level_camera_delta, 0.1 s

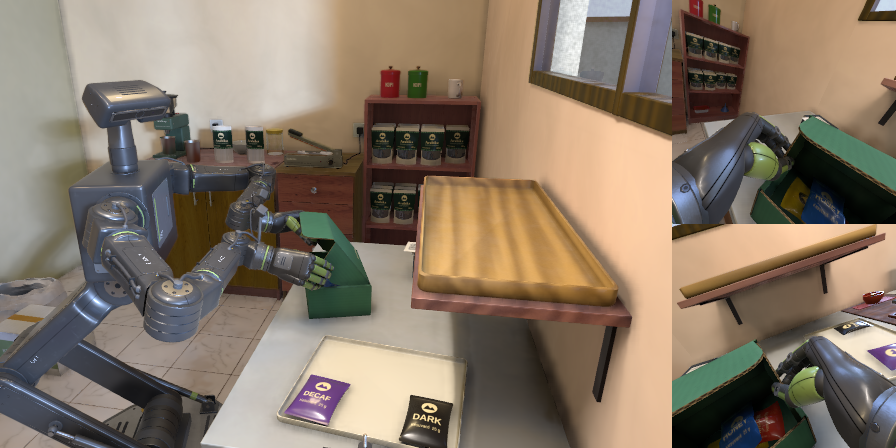R -26 505 1083, 67 53 53, 70 -19 -69, 4, tips 17 34 125, 22 55 127, 4 49 124, -12 46 121, -27 49 109. L -53 504 1298, 79 52 -31, -47 20 -86, 2, tips 14 -38 125, 21 -59 126, 4 -52 125, -13 -46 121, -28 -50 109. Base. Camera 636, 0 34 94, 100 0 0

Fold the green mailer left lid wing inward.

R501504498499499502496t498510497i498491497r500500500l500500500 L500503499500501501498t498489496i499510497m500503499r500500500 B500500500
